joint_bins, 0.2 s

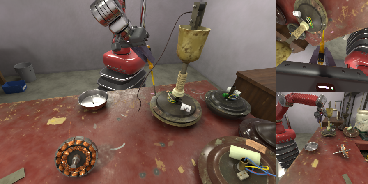R joints -33 50 49 37 104 -144, 472 477 241, -61 30 -73, -14 -95 -28, 23. Camera 1030 728 479, -73 -39 -57, -50 87 4

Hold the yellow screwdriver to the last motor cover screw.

128 127 126 129 129 130 0
